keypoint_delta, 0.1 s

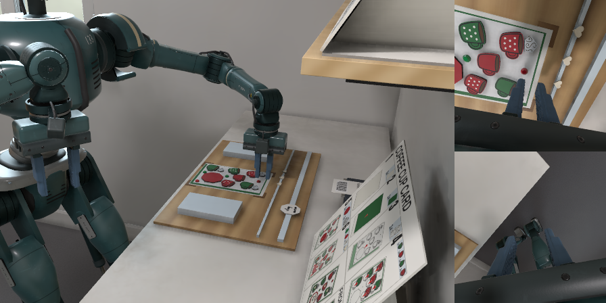R -281 368 695, -1 100 0, -78 -1 -63, 45. L 116 542 1116, 0 100 0, 96 0 -29, 18. Base. Camera 588, 1 39 92, 100 -3 0

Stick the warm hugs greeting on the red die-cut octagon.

R500500500 L518493460538500488461500511 B500500500
